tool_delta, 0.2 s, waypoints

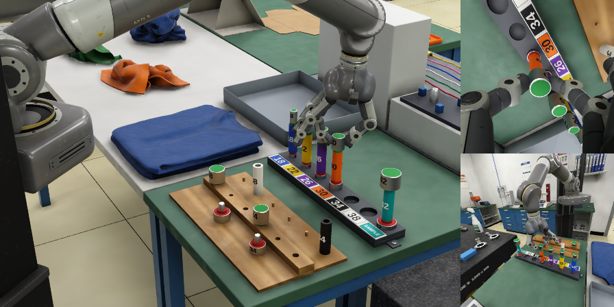R 233 726 1458, -10 100 1, -99 -10 11, 22, tips 0 -21 173, 30 95 176, 0 25 177, -30 97 176. Base. Camera 879, -1 46 89, 100 2 0

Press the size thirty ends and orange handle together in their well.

R500500508500500500485t500535481i500500500m500444465r500500500
